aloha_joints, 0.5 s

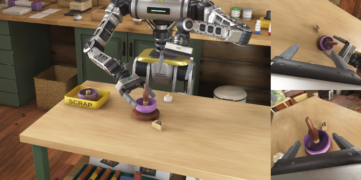R joints 49 16 -54 73 -102 42 -38, 573 60 73, 35 79 -50, 91 -40 0, 110. L joints 76 45 -67 104 -112 85 -122, 528 171 187, 41 -13 -90, 3 -99 16, 108. Torso joints 435. Camera 2099 496 815, -87 -27 -40, -30 96 0
[1.326, 0.780, -1.162, 1.807, -1.962, 1.478, -2.122, 0.98, 0.850, 0.273, -0.947, 1.265, -1.780, 0.733, -0.659, 1.00, 0.435]

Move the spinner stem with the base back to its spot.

[1.241, 0.986, -1.116, 2.013, -2.045, 1.334, -2.043, 0.98, 0.931, 0.209, -0.972, 1.210, -1.819, 0.779, -0.585, 0.72, 0.435]
